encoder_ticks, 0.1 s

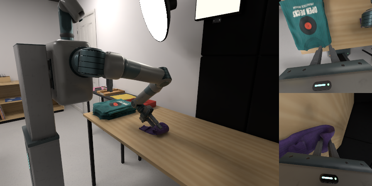R joints 81 4 -130 89 -103 108 -91, 530 -210 38, 6 -85 -53, 4 -53 85, 22. L joints 84 54 -79 138 92 -97 84, 423 240 248, 0 1 -100, 0 -100 -1, 30. Torso joints 752. Base. Camera -214 -867 512, 64 74 -22, 76 -65 0
2965,2099,574,3062,876,3281,1010,22,3008,2659,1152,3614,3097,941,3001,30,752,0,0,2048

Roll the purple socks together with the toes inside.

2985,2122,607,3120,866,3239,1014,35,3008,2659,1152,3614,3097,941,3001,30,752,0,0,2048
